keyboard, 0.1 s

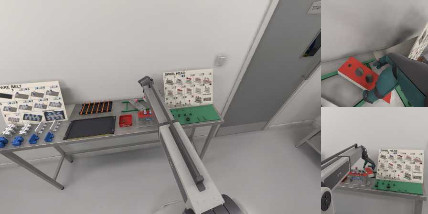R -64 715 875, -16 99 -3, 72 14 68, 75, tips 15 3 122, 24 92 122, 6 93 123, -9 31 78, -18 32 70. Base. Head -12 43. Camera 786, 0 68 73, 100 0 0

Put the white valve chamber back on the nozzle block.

> a1 f8 x8 thumb 0 6 0 index 0 -3 0 middle 0 -3 0 ring 0 0 -1
